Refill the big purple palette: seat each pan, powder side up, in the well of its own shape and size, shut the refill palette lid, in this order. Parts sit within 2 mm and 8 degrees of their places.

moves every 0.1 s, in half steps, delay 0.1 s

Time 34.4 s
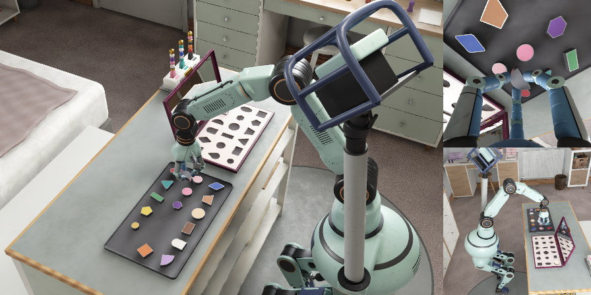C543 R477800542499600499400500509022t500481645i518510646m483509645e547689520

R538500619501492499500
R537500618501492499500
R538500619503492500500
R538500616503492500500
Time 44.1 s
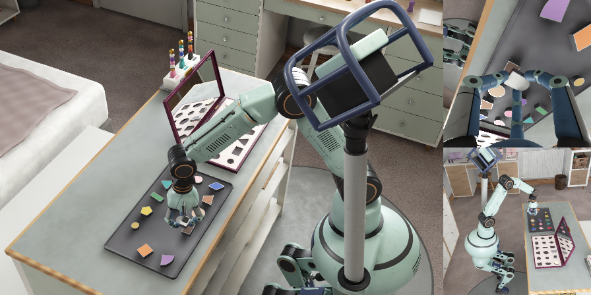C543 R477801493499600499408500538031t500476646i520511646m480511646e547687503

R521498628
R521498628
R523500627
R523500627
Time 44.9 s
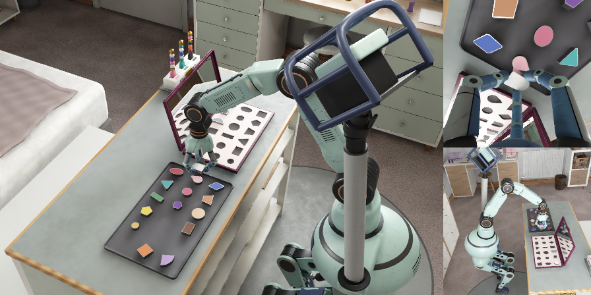C543 R487800550500600499408500538031t500476646i520511646m480511646e553686522

R521500628
R523502627
R523502627
R520502624
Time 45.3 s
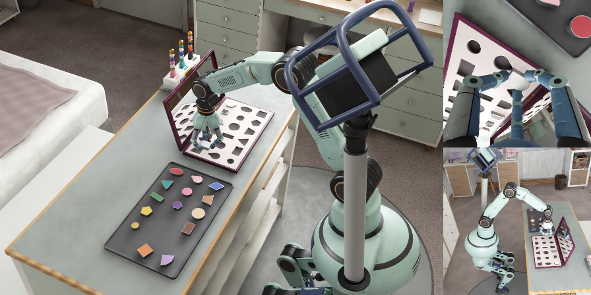C543 R492800578500600499408500538031t500476646i520511646m480511646e552691533

R517506613
R516508596504500498500
R512506569
R507504539
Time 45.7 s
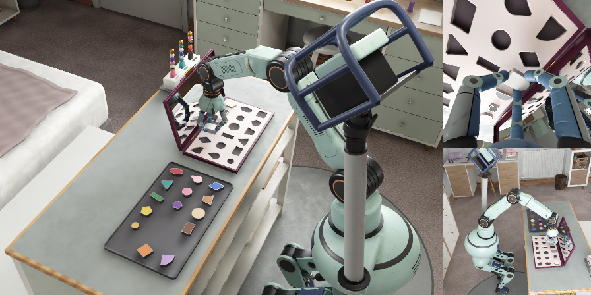C543 R496802602500600500408500538031t500476646i520511646m480511646e550698545

R505502518
hold
hold
hold
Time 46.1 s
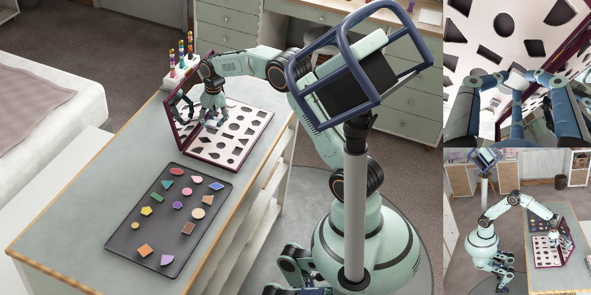C543 R497802605500600500408500538031t500476646i520511646m480511646e550701548

R499500499i488496495m512495495
hold
R499500499
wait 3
R500506500
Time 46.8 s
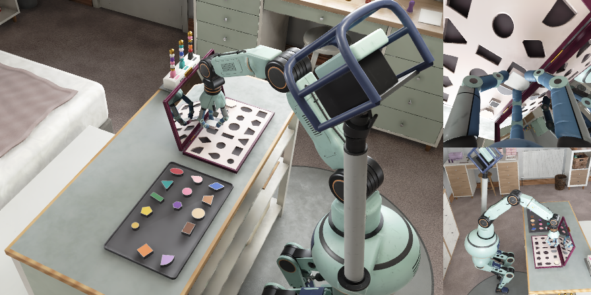C543 R496802605500600500408500538031t500476646i520512646m480511646e550701547

R503514500
R503520500
R500520500
R500516500
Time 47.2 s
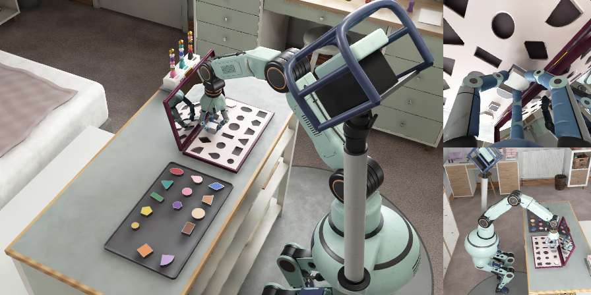C543 R497805605500600500408500538031t500476646i520512646m480511646e549701548

R500514500
R500512500
R500508500
R500504500
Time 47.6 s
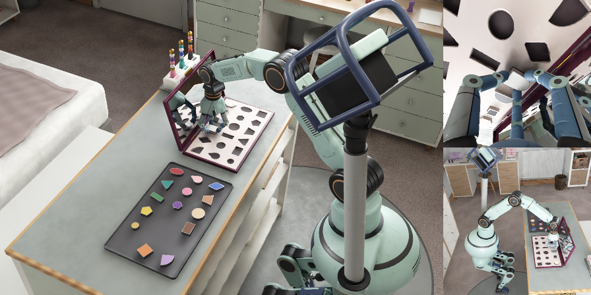C543 R497808605500600500408500538031t500476646i520512646m480511646e549703549

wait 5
R501500501
hold
hold
Rt500505498i491497497m509496496
Rt500502499i497499499m503499499
Rt500499500i501501500m499501500
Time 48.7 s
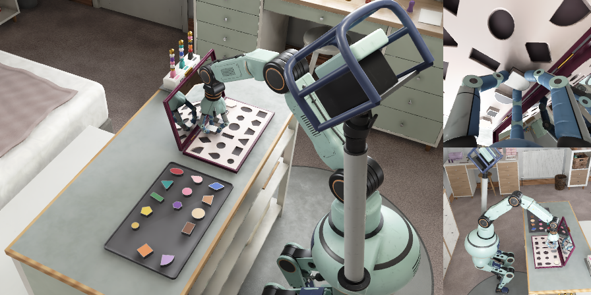C543 R497809605500600500408500538031t500476646i520512646m480512646e549703549

Rt500497500i502501500m498501500
hold
hold
R500498500t500501500
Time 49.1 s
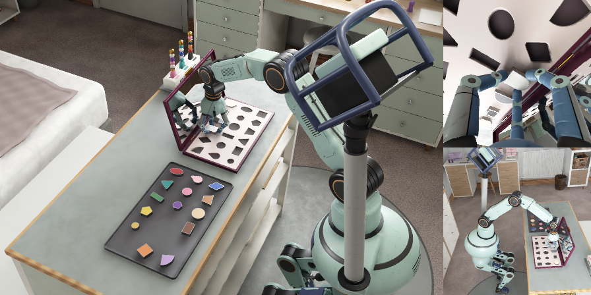C543 R497809605500600500408500538036t500473646i522512646m478513646e549703549

R500486500t500501500
R500472497t500499500i502501500m498501500
R502466483500494500500i502502500
R502468463500486500500t500498501i502502501m498501501
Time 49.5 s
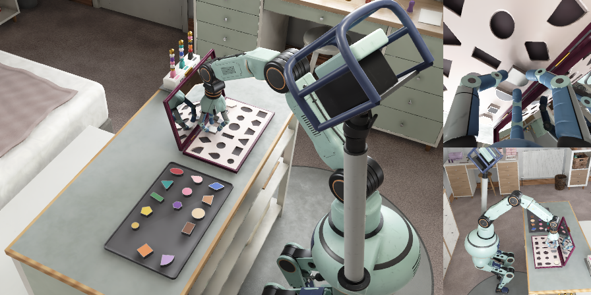C543 R497806605500600500408500538036t500474646i523513646m477513646e549702548

R504478432499476499500t500498501
R506484404499466499500m499501500
R507488385500458500500i501500500
R507494380500456500500
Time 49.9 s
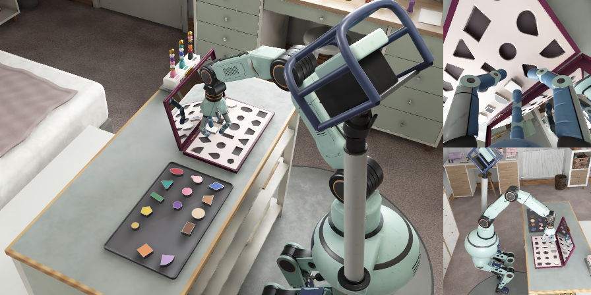C543 R498800591500600500402500521041t500471647i525515647m475514647e553693539

R507498377499456499500
R507500377497456500500
R507502380497456500500
R508504381499458499500
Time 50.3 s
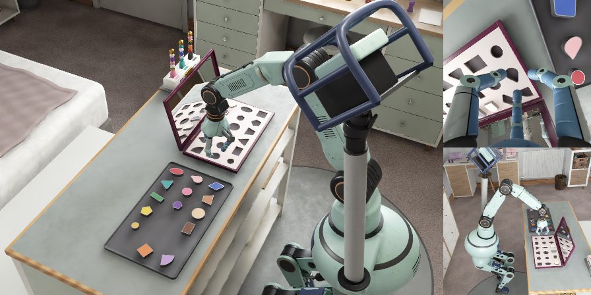C543 R499799564500600501401500487042t500471647i525515647m475515646e559684526

R506508392499462499500
R505510408497466500500
R503510433497476500500
R502508460499486499500
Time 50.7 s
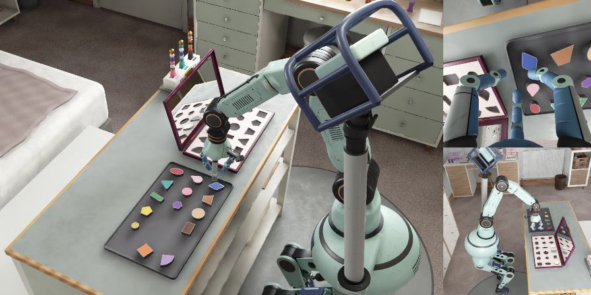C543 R501801540500600500409500458042t500471647i525515647m475515646e563680517

R501506482
hold
hold
hold
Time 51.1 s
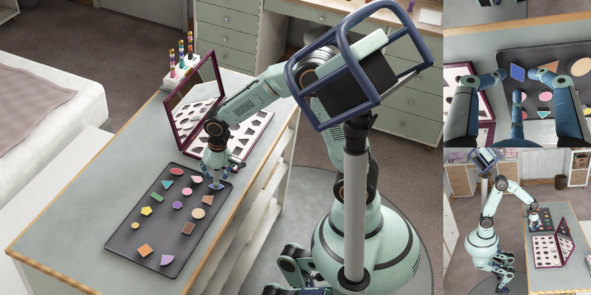C543 R501802534501600500412500453042t500471647i526515647m475515646e563680516

R500510500
R500522500
R499528501
R499530501
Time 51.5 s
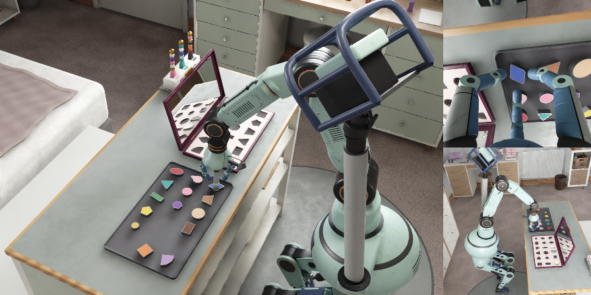C543 R501804534501600500412500453042t500471647i526515647m475515646e561680517

R500524500
R500516500
R500508500
hold
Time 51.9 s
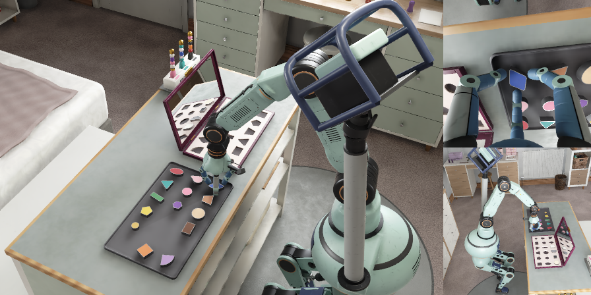C543 R501809534501600500412500453042t500471647i526515647m475515646e558682518

hold
Rt500506500i495497500m504497500
Rt500502500i498499500m501499500
Rt500505498i493496497m506496498
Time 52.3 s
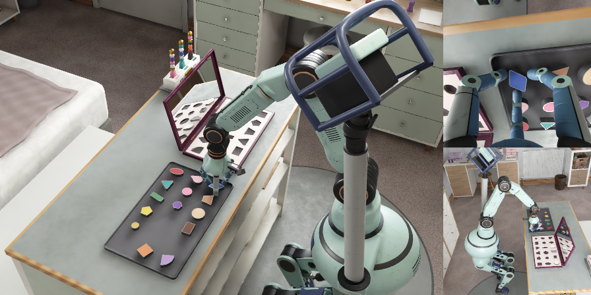C543 R501810534501600500412500453037t500474647i523513647m477513646e558682518

Rt500505500i495497500m504498500
hold
Rt500499500i499500500m501500500
Rt500503497i494497496m506497497
Rt500507496i489494494m510494495
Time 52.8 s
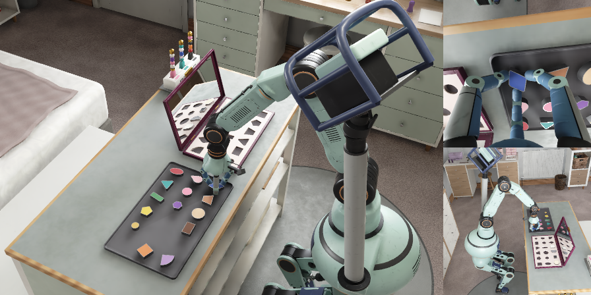C543 R501810534501600500412500453032t500476647i521512647m479512647e558682518

Rt500508497i489494495m510494495
Rm510495496
Rm510496496
Ri490494495
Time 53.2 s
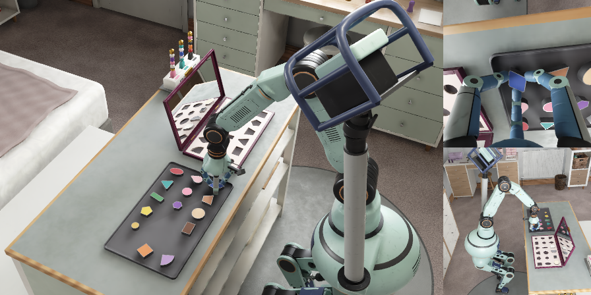C543 R501810534501600500412500453029t500477645i520512646m480510645e558682518

hold
R500498500
R500482500
R500466503500502500500
R498464517500504500500
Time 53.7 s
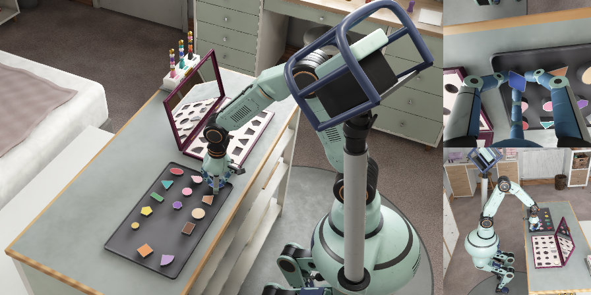C543 R501808535501600500412500453029t500477645i520511645m480511645e559682517

R492470537500508500500
R487478568500514500500
R483484597500518500500
R479490615500520500500
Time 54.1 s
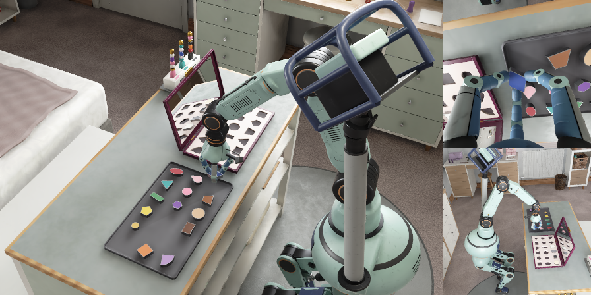C543 R499801543500600500409500459029t500477645i520511645m480511645e561681519

R476494624501522501500
R475498625501524501500
R476502624501524501500
R479506609503520500500i490493495m510497496
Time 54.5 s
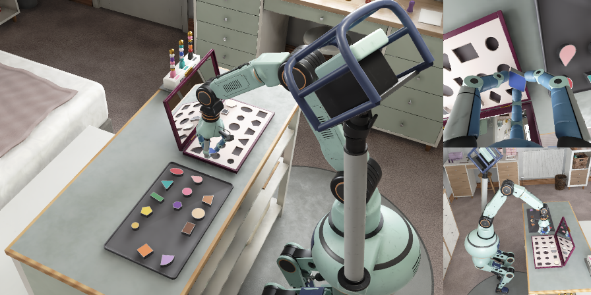C543 R494800570500600499403500475029t500477645i520511645m480511645e554688530

R481506592503518500500
R487506565501512501500
R492506540501508501500
R498502517
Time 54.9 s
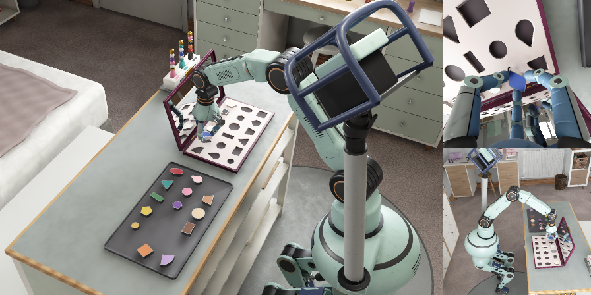C543 R490801590500600499401500487029t500477645i520511645m481511645e549697540

R499500504
hold
hold
R500508500500502500500
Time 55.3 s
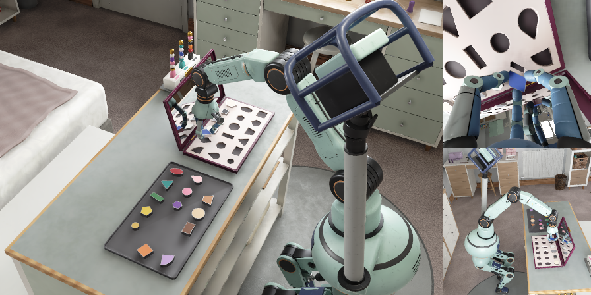C543 R490802592500600500401500489029t500477645i520511645m481511645e548698541

R500516500500504500500
R500520500500504500500
R499522499
R500520500500502500500
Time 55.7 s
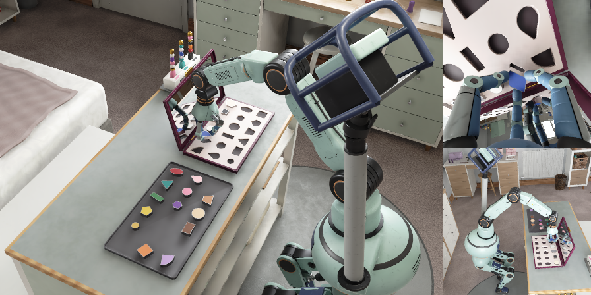C543 R490805592500600500400500491029t500477645i520511645m481511645e548699542

R500516500
R500510500
R500508500
hold
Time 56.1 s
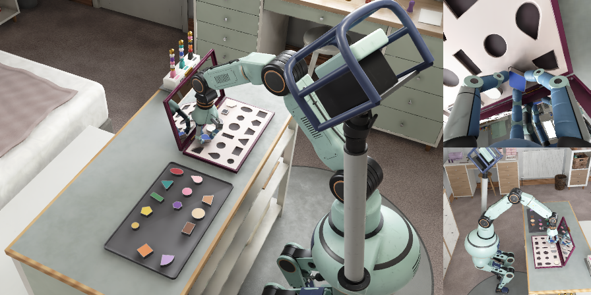C543 R490808592500600500400500492029t500477645i520511645m481511645e547700543

R500502500
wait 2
Rt500503499i494497498m505498499
Rt500501500i499500500m501500500
Rt500498500i502501500m498501500
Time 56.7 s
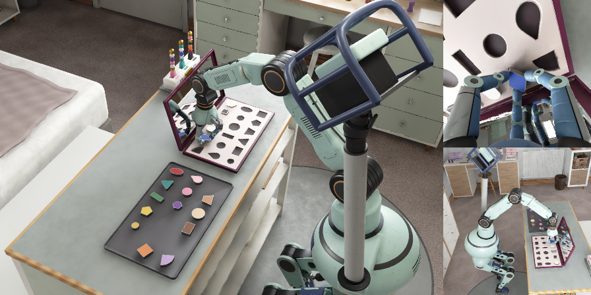C543 R490809592500600500400500492029t500477645i520511645m481511645e546700543

Rt500498500
hold
Rt500499500
R500492500
R500478500t500499500
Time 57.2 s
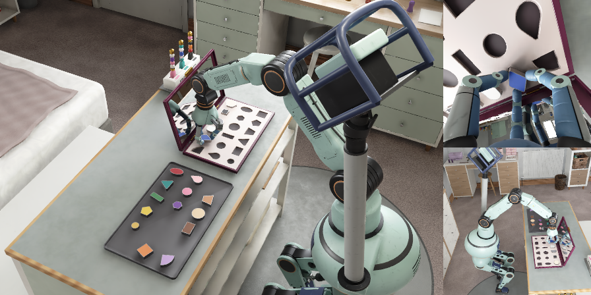C543 R490809592500600500400500492033t500475645i522512645m479512645e546700543

R498468490500502500500m501500500
R497468475500504500500m500501500
R490474446500510500500t500499501i501501501m499501501
R484478413500518500500m498501501
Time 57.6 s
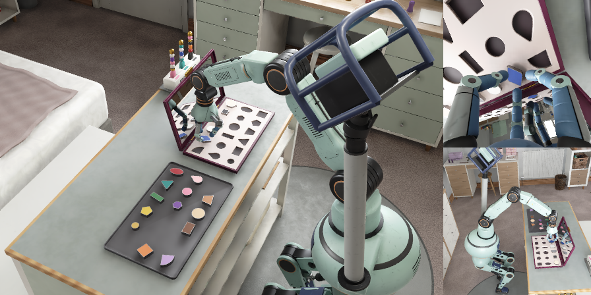C543 R490803590500600500400500494034t500475645i522512646m479512645e548697540

R479486389500524500500t500499501i501501501
R477492376500526500500
R476496372497526500500t500499500m499500500
R477498370497526500500
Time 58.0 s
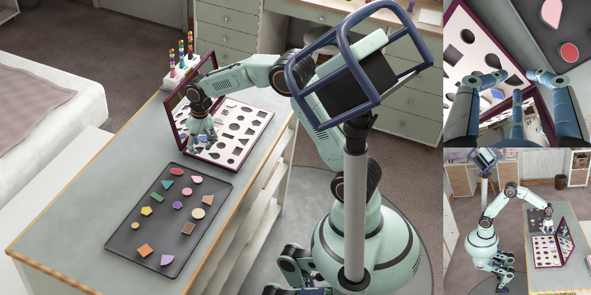C543 R485799567500600501401500510037t500473647i523513647m477513646e550690529

R476500372497526500500
R474500370497528500500
R476500372499528501500
R477502373499526501500
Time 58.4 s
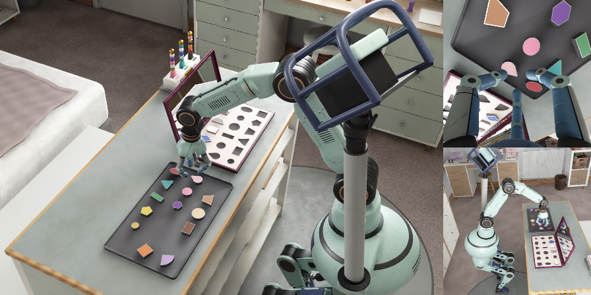C543 R480799538500600500405500530038t500473646i523513647m477513646e550687519

R476500372497526500500
R476500372497526500500
R474500370497528500500
R476500372497528500500
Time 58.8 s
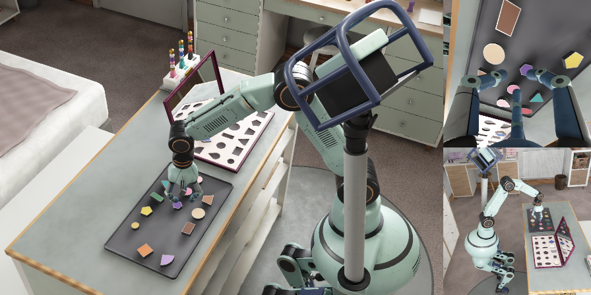C543 R475799510500600501413500549038t500473646i523513647m477513646e548687509

R477502373497526500500
R474504373499526501500
R476506380499526501500
R480510393497522500500
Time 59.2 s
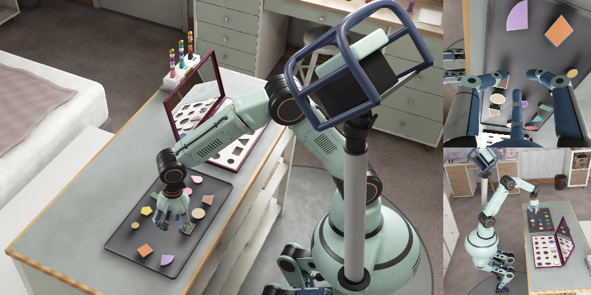C543 R469800481500600501425499566038t500473646i523513647m477513646e542691499

R485510417497516500500
R489508445499512501500
R495506473
R498502490499502499500
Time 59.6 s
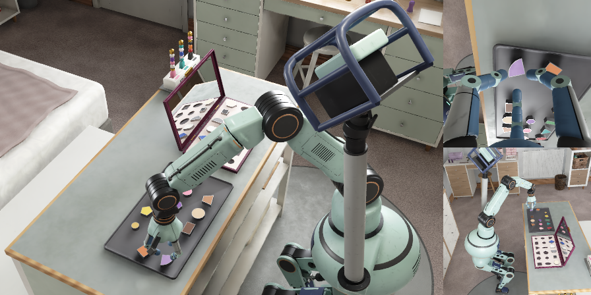C543 R466802462500600501434500575038t500473646i523513647m477513646e537696490

hold
hold
hold
R500512503
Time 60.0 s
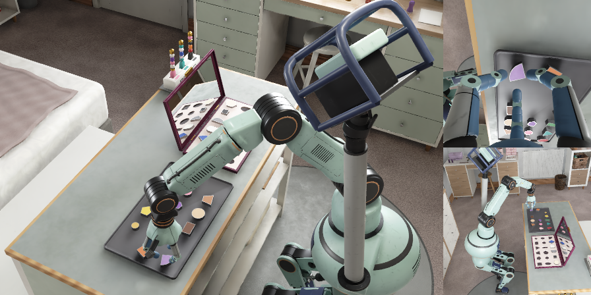C543 R466802461501600500435500576038t500473646i523513647m477513646e537697490

R499524504
R497530503
R500530500
R500524500500502500500
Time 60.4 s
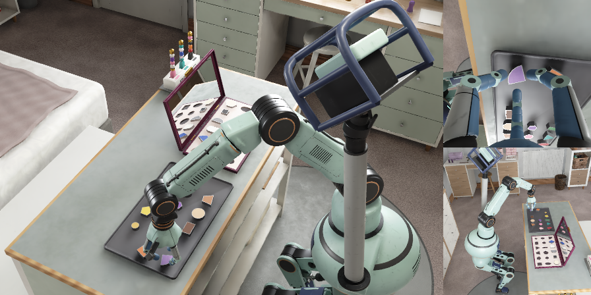C543 R465806462501600500435500576038t500473646i523513647m477513646e535698490

R500516500
R500508500
hold
R500500500
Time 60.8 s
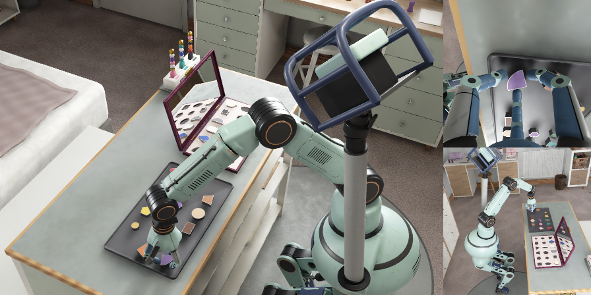C543 R466810462501600500436500576038t500473646i523513647m477513646e534700489

Rt500511500i491495500m509495500
Rt500503499i496498499m503498499
Rt500503500i496498500m503498500
Rt500502499i497498499m502499499
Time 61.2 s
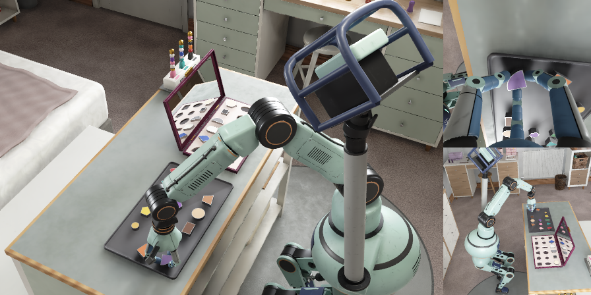C543 R466810462501600500435500576029t500477646i519511647m480511646e534700489

Rt500507498i492496497m507496497
Rt500510496i488493494m512493495
Rt500510496i487493493m512493494
Ri488493494
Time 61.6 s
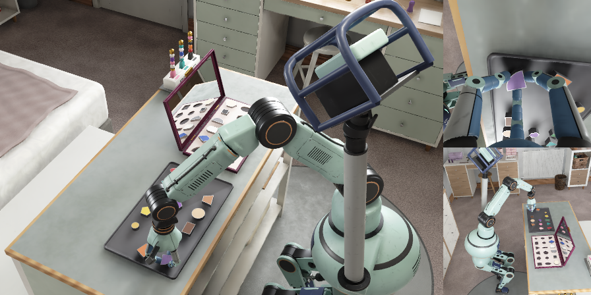C543 R466810462501600500435500576025t500479646i517510646m482510646e534700489

hold
Ri489493495
hold
R500490500
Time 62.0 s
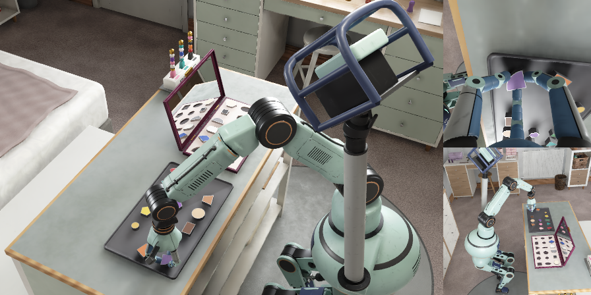C543 R466810462501600500435500576025t500479646i517510646m482510646e534700489

R500474500
R503464508501494501500
R503466523501484501500
R507474548500466500500
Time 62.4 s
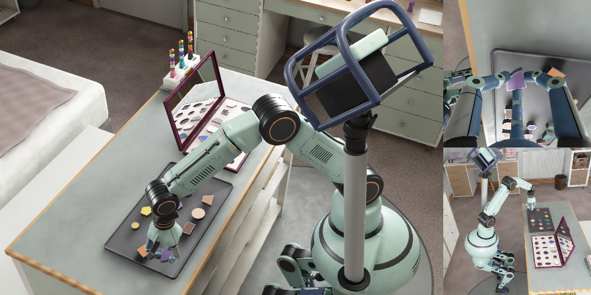C543 R466804463500600500433500574025t500479646i517510646m482510646e536698490

R513480579500446500500
R517486601501432499500
R517492610501426499500
R517498613501422499500
